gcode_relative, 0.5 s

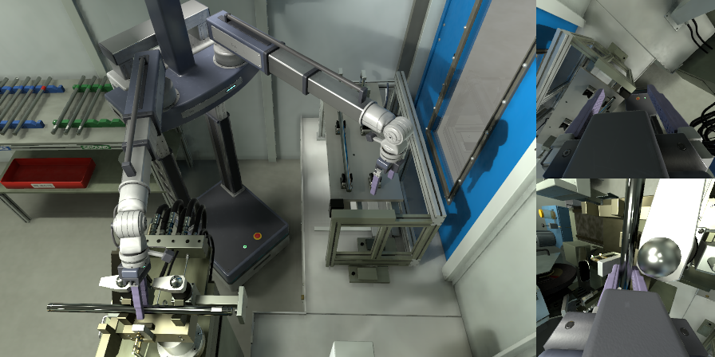R 630 -616 372, 41 -41 -81, -58 57 -58, 22. L 795 168 329, 0 0 -100, 0 -100 0, 80. Camera 1123 -561 1315, -48 38 -79, 68 73 -6

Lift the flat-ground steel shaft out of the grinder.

T1 G91 G1 X-3.6 Y3.3 Z54.5 A-13.1 B-12.8 C1.1 S0.0
T2 G91 G1 X-0.2 Y0.2 Z0.1
